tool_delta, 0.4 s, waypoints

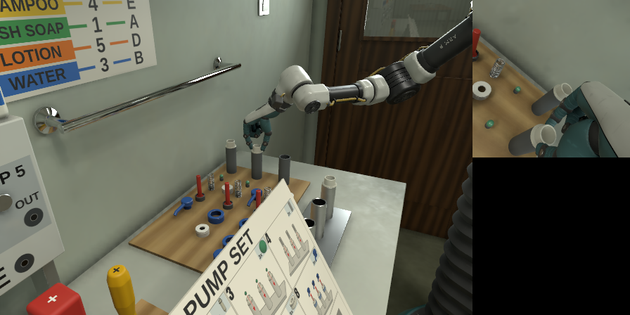R 51 398 918, 0 100 0, -92 0 40, 11, tips 15 28 124, 15 63 126, 7 44 72, -10 40 64, -21 39 57. Base. Camera 515, -1 43 90, 100 3 0

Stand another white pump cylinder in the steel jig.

R500500470500500488489t501517495i503481493m500500495r500500496l501500497 B500500500
